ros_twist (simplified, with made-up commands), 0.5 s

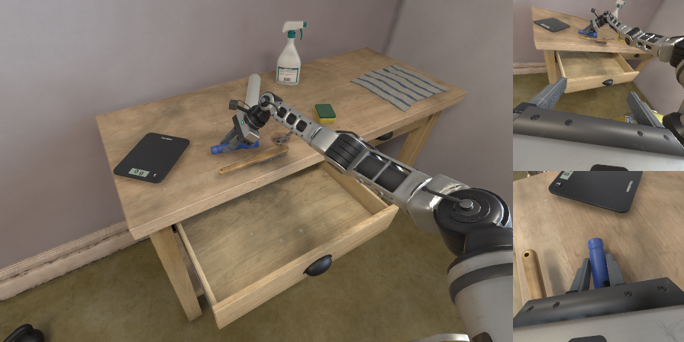R 541 -640 912, 68 17 -71, 37 -92 14, 28. L 328 48 1093, 7 -92 -39, -99 -11 9, 110. Camera 360 70 1505, 8 -71 -70, -99 -11 1

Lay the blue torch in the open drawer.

right_twist: {linear: {x: -0.011, y: 0.011, z: 0.085}, angular: {x: 0.00, y: 0.00, z: 0.00}}
right_gripper: {position: 0.000}
left_twist: {linear: {x: 0.000, y: 0.000, z: 0.000}, angular: {x: 0.00, y: 0.00, z: 0.00}}
left_gripper: {position: 0.110}
